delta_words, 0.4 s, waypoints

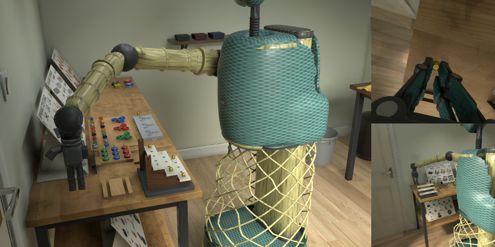R -383 640 1123, -2 100 0, -27 0 96, 13. Base. Camera 711, -1 36 93, 100 3 0

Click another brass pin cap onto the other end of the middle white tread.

R right 130 up 40 away 62 tipright 1 close 13 B500500500
